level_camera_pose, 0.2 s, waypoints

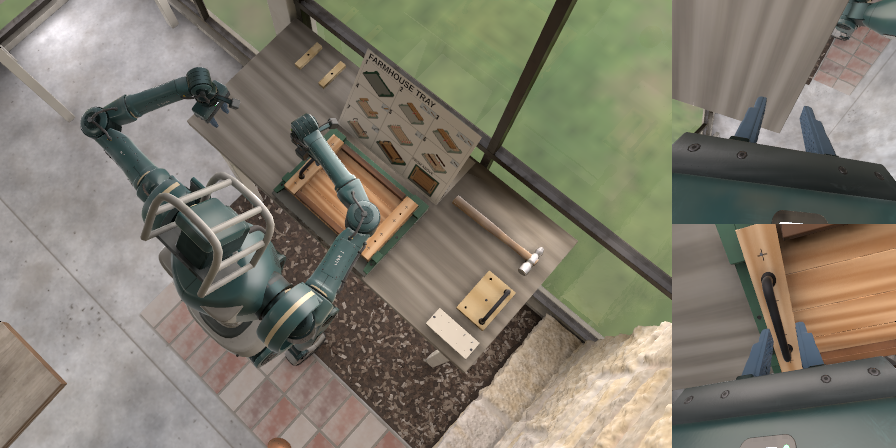R -168 1636 681, 2 100 -1, 74 -2 -67, 30. L -448 1571 795, 1 100 0, -55 1 -83, 44. Base. Camera 1744, -6 96 28, 100 6 0
R458909420502600499574498433030 L388893449501600500445501417044 B500500500

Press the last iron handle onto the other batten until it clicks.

R485906398501600499574499432030 L388893449500600501444501417044
